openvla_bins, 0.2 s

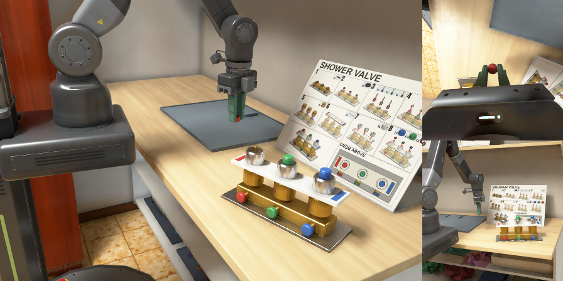R 69 -67 1004, -1 92 39, 69 -27 67, 21. Base. Camera 1258, 2 -92 -38

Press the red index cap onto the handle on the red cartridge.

134 133 91 128 128 128 23 128 128 128
